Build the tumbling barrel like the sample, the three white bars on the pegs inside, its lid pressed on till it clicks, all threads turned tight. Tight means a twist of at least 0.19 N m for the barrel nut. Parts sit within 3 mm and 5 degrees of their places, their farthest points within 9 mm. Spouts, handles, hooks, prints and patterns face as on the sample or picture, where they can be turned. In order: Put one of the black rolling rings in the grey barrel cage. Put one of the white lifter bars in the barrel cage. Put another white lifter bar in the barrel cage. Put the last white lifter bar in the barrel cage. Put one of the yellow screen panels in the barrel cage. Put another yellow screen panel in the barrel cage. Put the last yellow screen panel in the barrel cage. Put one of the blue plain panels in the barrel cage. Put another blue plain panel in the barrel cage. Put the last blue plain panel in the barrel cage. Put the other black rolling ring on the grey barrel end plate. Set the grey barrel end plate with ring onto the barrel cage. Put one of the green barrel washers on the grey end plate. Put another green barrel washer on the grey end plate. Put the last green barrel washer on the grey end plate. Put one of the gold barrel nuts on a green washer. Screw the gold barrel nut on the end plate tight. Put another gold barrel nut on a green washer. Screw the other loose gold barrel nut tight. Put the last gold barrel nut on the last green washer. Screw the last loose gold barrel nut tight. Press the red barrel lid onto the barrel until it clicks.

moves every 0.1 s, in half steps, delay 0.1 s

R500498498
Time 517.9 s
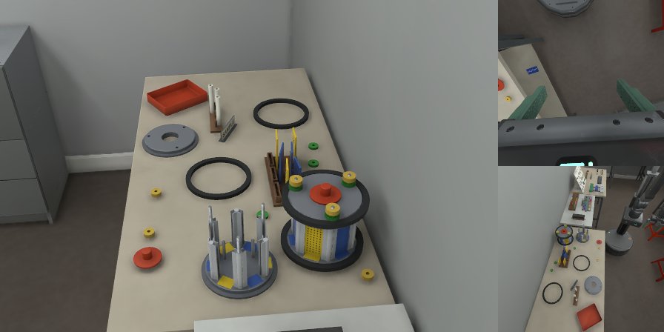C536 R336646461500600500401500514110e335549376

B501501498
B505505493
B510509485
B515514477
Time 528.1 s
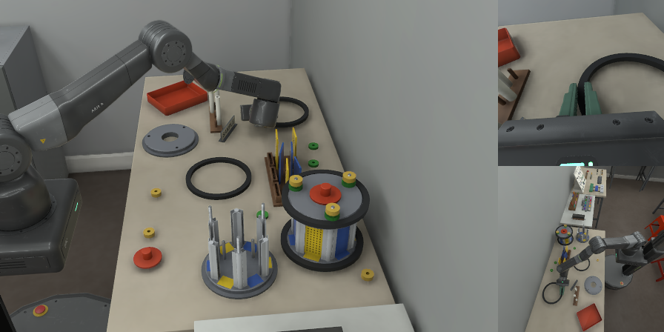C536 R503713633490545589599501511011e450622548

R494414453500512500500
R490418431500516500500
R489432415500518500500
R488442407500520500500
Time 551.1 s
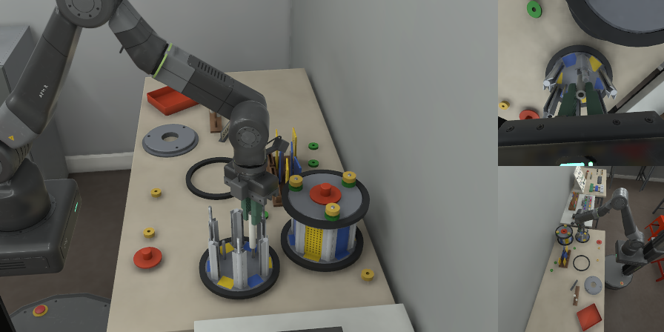C536 R499689468500600500573500432013e431570489

R498534500
R498520502500500500510
R498510502500500500509
hold
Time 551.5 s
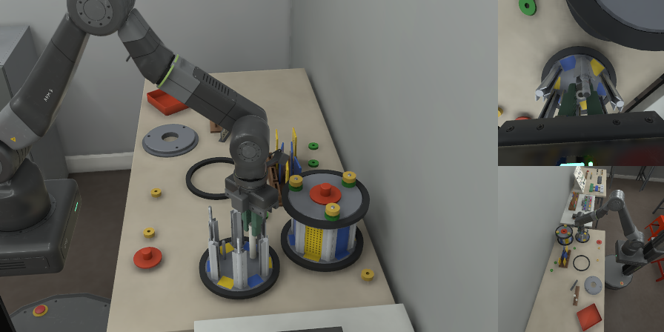C536 R499696468500600500573500432013e435573488

R498500500
hold
hold
hold
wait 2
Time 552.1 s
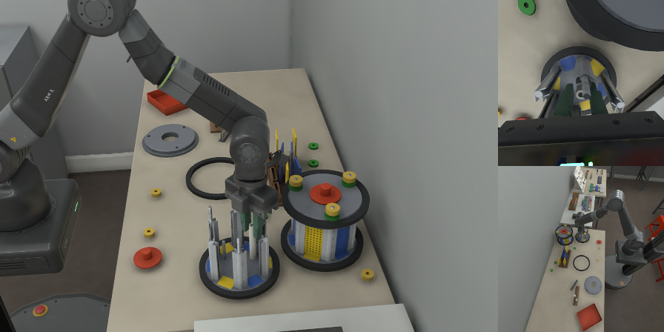C536 R499697468500600500573500432022e435574488

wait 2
R498474502
R498446502
R498420500
R498412504500500500508
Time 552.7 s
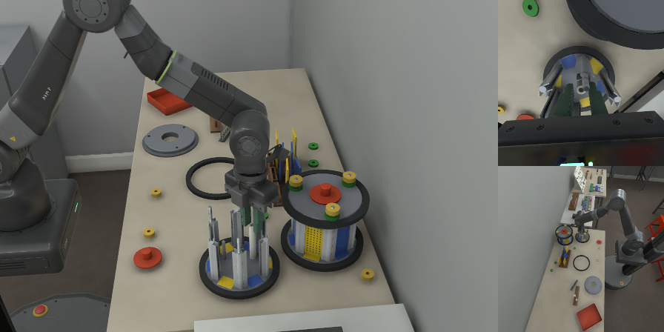C536 R499691469500600500573500432022e432571489

R497426518500496500500
R493450538500492500500
R489474565500488500500
R482490591500482500500
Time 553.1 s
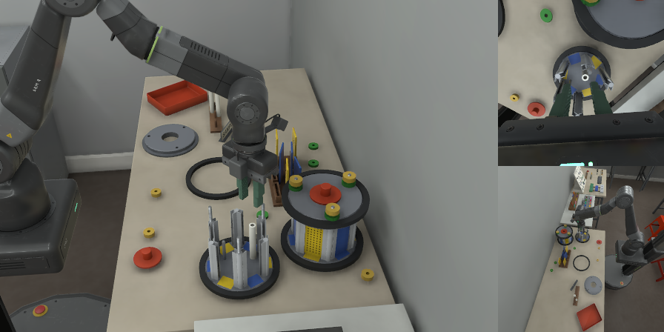C536 R499676472501600500575500434030e424565491

R479498605500478500500
R481500609500478500500
R481502609500480500500
R481506607500480500500
